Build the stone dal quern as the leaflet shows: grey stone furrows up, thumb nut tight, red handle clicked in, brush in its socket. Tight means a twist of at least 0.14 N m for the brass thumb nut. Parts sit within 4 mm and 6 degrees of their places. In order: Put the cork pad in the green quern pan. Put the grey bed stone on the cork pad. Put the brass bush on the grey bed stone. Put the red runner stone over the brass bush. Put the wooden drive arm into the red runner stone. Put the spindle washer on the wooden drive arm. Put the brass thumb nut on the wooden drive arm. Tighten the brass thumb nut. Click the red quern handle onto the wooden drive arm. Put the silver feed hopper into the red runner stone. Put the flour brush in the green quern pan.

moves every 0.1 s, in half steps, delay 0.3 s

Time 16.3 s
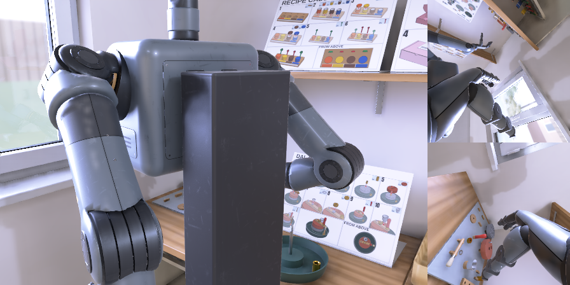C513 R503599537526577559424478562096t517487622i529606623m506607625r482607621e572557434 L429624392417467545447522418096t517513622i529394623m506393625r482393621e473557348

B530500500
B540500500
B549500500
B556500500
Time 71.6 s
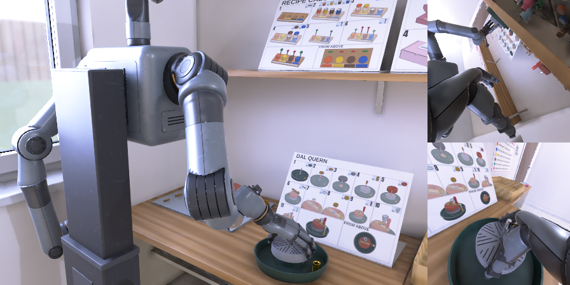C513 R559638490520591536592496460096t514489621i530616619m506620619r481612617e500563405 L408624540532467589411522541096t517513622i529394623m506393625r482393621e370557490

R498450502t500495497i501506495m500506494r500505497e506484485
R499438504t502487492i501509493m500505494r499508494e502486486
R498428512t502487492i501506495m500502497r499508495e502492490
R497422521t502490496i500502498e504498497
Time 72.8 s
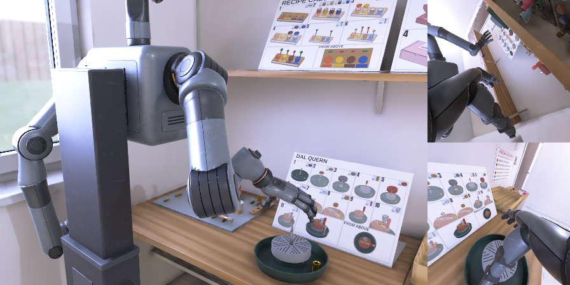C513 R559612495520591536592496460096t517469612i531623612m506624613r480623610e502561402 L408624540532467589411522541096t517513622i529394623m506393625r482393621e370557490

R500500502
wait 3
R494476517t500505503i499494504m500495504r501495504
R487456538500498500500t500512507i499488508m500489508r501489508
R479470566502490500500t500512507i499488508m500488508r501488508
R472494587502484500500i499489507m500488507r501488507e526540555
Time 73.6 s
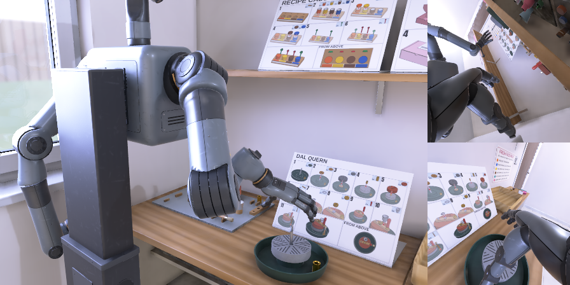C513 R559611496520591536592496460096t517469612i531623612m506624613r480623610e502562403 L408624540532467589411522541096t517513622i529394623m506393625r482393621e370557490

R472508595502482498500i499489505m500488504r501488504e530542564
R472512597500484498500t500502501i499488504m500488503r501488502e523540571
R470512597502484500500i499490502m500489501r501489501e517536576
R470510597502484500500t500502501i499492501m500488500r501488500e517532574
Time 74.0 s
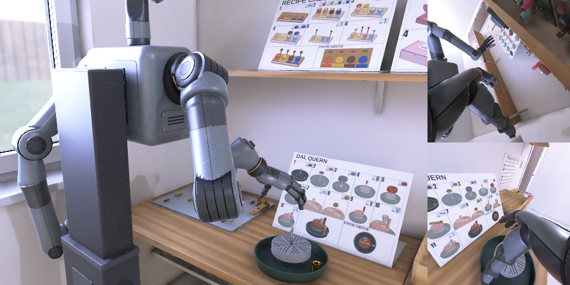C513 R554606511517591538594495468096t517482619i529609622m506610623r482609620e507570415 L408624540532467589411522541096t517513622i529394623m506393625r482393621e370557489

R472510597502484500500t500504502i499489500m500489500r501488500e517528576
R474508597502482500500t500509503i499488500m500488500r501489500
R479508592502478502500t500513503i499489500m500488500r501488500
R484506585503472504500t500511502i499488500m500488500r501488500
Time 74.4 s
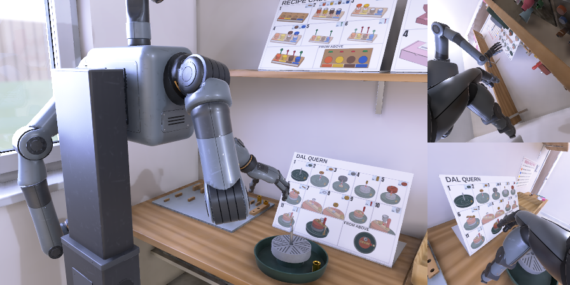C513 R547609533514590540598494479094t517484621i528596625m506594625r483593621e511577432 L408624540532467589411522541096t517513622i529394623m506393625r482393621e370557489

R487502579503468504500t500512500i499488500m500488500r501489500
R489502572503466506500t500510500i499494500m500495500r500495500e536496537
R492502568503466506500t500510500i500495500m500496500r500497500e539492533
R498500565503466506500t500511500
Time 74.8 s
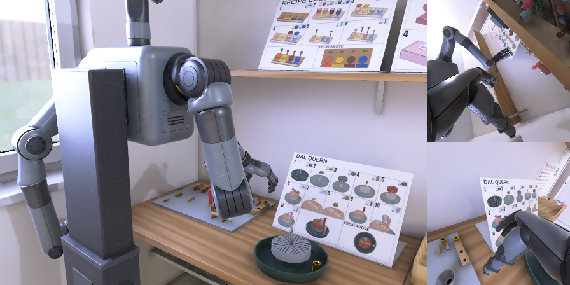C513 R543610553505590543600496497065t517498624i527580625m506579625r485578621e515579445 L408624540532467589411522541096t517513622i529394623m506393625r482393621e370557489

R501502563503464506500t500510500
R503504558503464506500t500511500
R506510552503466506500t500503499i500497499m500499499
R511516547503468506500t500513498i499492499m500496499
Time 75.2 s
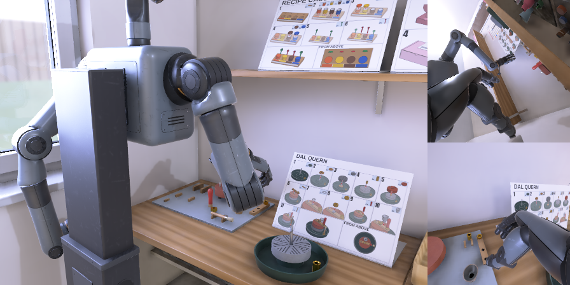C513 R541611568491589544597499522046t517511624i526573625m506573625r485574621e523578452 L408624540532467589411522541096t517513622i529394623m506393625r482393621e370557490

R518526550500472502500t500501500i500501500m500499500
R525538557497480496500t500509499i500498500m500498500
R529552556497488492500t500498501i500505501m500502501e515486558
R534562552496494488500i500503500e507486560
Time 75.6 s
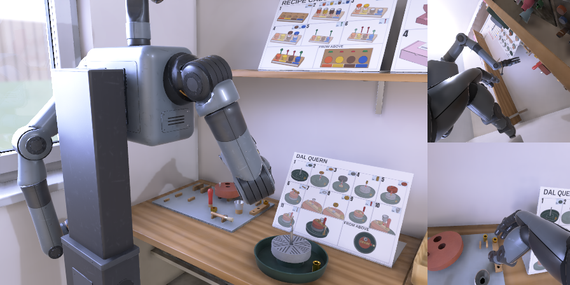C513 R541614580477588541589502546031t517522623i525568624m506571624r485573621e530574460 L408624540532467589411522541096t517513622i529394623m506393625r482393621e370557490

R534560539496496488500m500502500
R530550526497498490500
R524538515499498494500
R518528510499500496500
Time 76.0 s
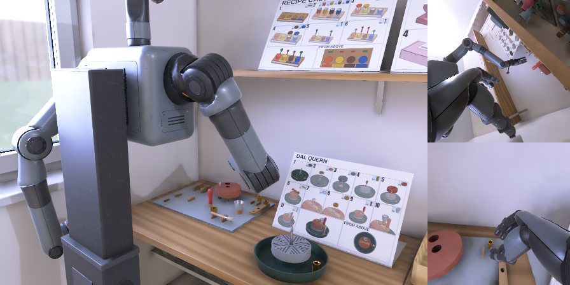C513 R548626592479591536584498554034t517522624i526573625m506572625r485573621e532571473 L408624540532467589411522541096t517513622i529394623m506393625r482393621e370557490

R509514505
hold
hold
hold
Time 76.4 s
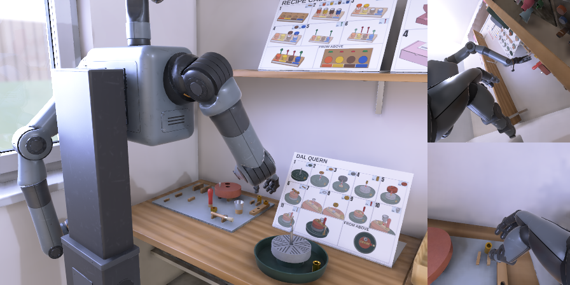C513 R552633595483593534583495555035t517521624i526573624m506573624r485573621e531570478 L408624540532467589411522541096t517513622i529394623m506393625r482393621e370557490

hold
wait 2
R497518507
R496534511500500498500
R494540515
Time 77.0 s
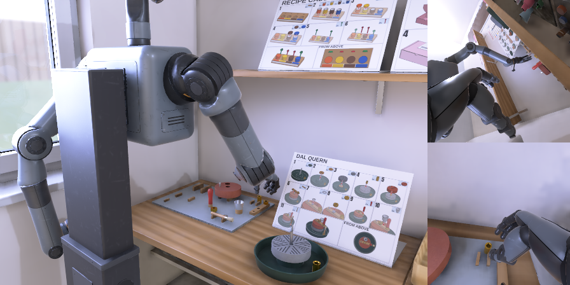C513 R552633595483592534584495555035t517521624i526573624m506573624r485573621e531571478 L408624540532467589411522541096t517513622i529394623m506393625r482393621e370557490

R494538515
R494530511
R495520507
R498510502500500500500
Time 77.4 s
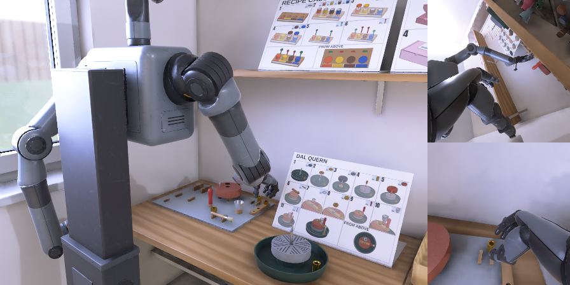C513 R551640598484593534583495555035t517521624i526573624m506573624r485573621e526570484 L408624540532467589411522541096t517513622i529394623m506393625r482393621e370557490

R500502500
hold
hold
hold
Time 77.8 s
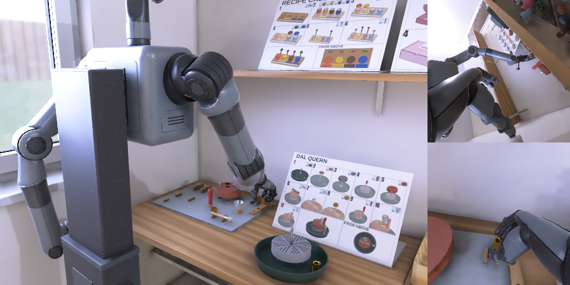C513 R551644599484593534583495555035t517521624i526573624m506573624r485573621e525570486 L408624540532467589411522541096t517513622i529394623m506393625r482393621e370557490

hold
hold
R502500500
hold
R502500500
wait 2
Rt500504499i500498500m500498500r500497500
Rt500507499i500496500m500495500r500495500
Rt500506500r500495500
Ri500496500m500495500r500495500
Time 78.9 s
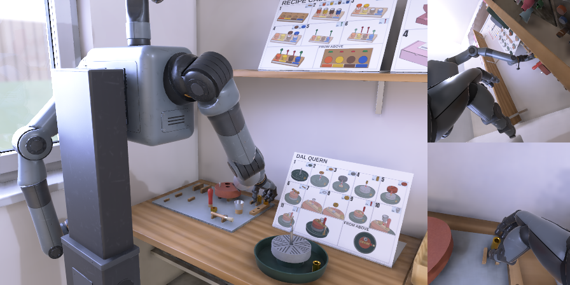C513 R551644599484593534583495555035t517521624i526573624m506573624r485573621e525570486 L408624540532467589411522541096t517513622i529394623m506393625r482393621e370557490

Rt500503500i500496500m500495500r500495500
Rt500503500i500496500m500495500r500495500
Rt500504500i500496500m500495500r500494500
Rt500504500i500496500m500495500r500494500
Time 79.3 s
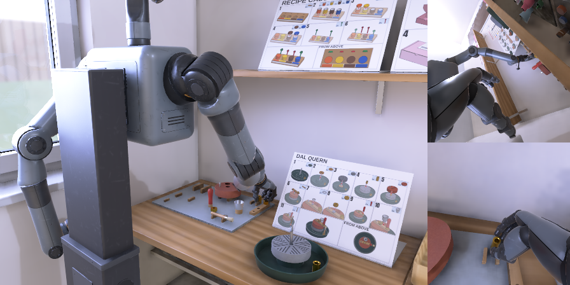C513 R551644599484593534583495555024t517527624i525568624m506567624r486567621e525570486 L408624540532467589411522541096t517513622i529394623m506393625r482393621e370557490

Rt500504500i500496500m500495500r501494500
Rt500504500i500496500m500495500r501494500
Rt500499500i500501500m500495500r501494500
Rt500502500i500499500m500499500r500497499
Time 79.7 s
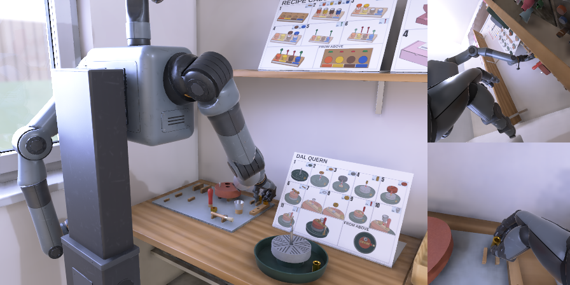C513 R551644599484593534583495555014t517531624i525564625m506560625r486560621e525570486 L408624540532467589411522541096t517513622i529394623m506393625r482393621e370557490

Rt500507498i500496499m500500499
Rt501511497i499494499m500499499
Ri500494498
Ri499493498m500497499
